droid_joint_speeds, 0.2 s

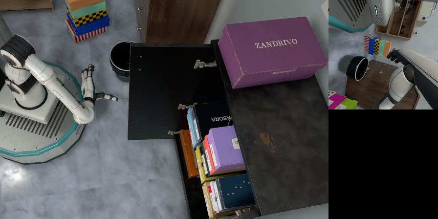R joints 13 12 135 -89 -99 -11, 422 172 469, 47 75 -47, -85 53 0, 136, tips 21 -43 159, 30 174 158, 6 175 159, -18 175 154, -41 170 127. Torso joints 6. Base. Camera 790 -561 1983, -1 42 -91, 95 27 12

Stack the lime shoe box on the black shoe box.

[-0.36, 0.37, 0.05, 0.46, 0.75, -0.50, 0.00, 0.000, 0.000, 0.000, 0.000, 0.000, 0.000, 0.000, 0.000, 0.000, 0.000, 0.000, 0.000, 0.000, 0.000, 0.000, 0.000, 0.000, 0.000, 0.00]
